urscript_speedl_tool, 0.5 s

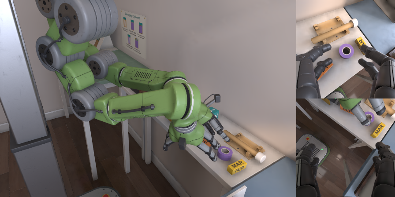R 131 459 508, 24 89 40, 92 -8 -38, 126, tips 18 -74 147, 18 74 147, -18 74 147, -18 -74 147. L 258 500 616, 66 74 -14, -6 -13 -99, 63, tips 18 40 146, 18 -39 146, -18 -39 146, -18 39 146. Base. Camera 586, 0 49 87, 100 -1 0

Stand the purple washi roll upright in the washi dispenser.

speedl(in_tool([0.000, 0.000, 0.000, 0.00, 0.00, 0.00]), a=5) # right
rq_move(0) # right
set_thumb([0.000, 0.000, 0.000]) # right
set_index([0.000, 0.000, 0.000]) # right
set_middle([0.000, 0.000, 0.000]) # right
set_ring([0.000, 0.000, 0.000]) # right
speedl(in_tool([0.016, 0.027, 0.025, -0.08, 0.10, 0.42]), a=5) # left
rq_move(127) # left
set_thumb([0.000, 0.000, 0.000]) # left
set_index([0.000, 0.000, 0.000]) # left
set_middle([0.000, 0.000, 0.000]) # left
set_ring([0.000, 0.000, 0.000]) # left
set_base([0.000, 0.000, 0.000])
